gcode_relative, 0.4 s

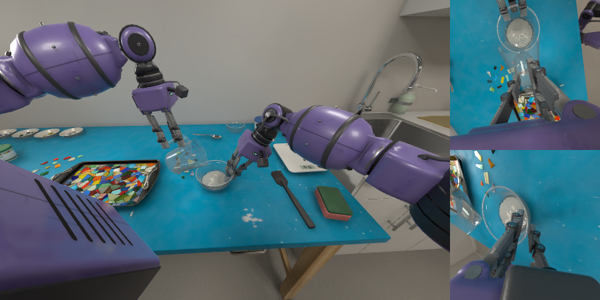R 508 312 60, -31 39 -87, 55 -67 -50, 17. L 390 459 196, 9 -11 -99, -77 -63 0, 21. Camera 191 60 439, 61 55 -57, 67 -74 0

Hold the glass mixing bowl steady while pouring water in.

T1 G91 G1 X-0.2 Y0.3 Z0.1 A0.0 B0.0 C0.0 S42.1
T2 G91 G1 X-2.1 Y2.6 Z-0.9 A-1.3 B-1.1 C0.0 S0.0
